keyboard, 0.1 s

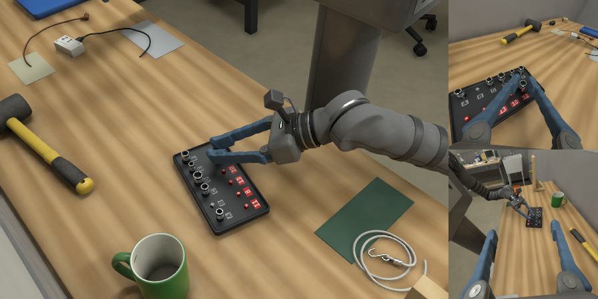R -174 363 764, 58 45 -68, -76 -1 -65, 124. L -33 586 535, -88 44 18, 20 1 98, 15. Camera 634, -2 74 67, 100 3 0

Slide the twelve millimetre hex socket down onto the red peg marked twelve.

L> f1 x15
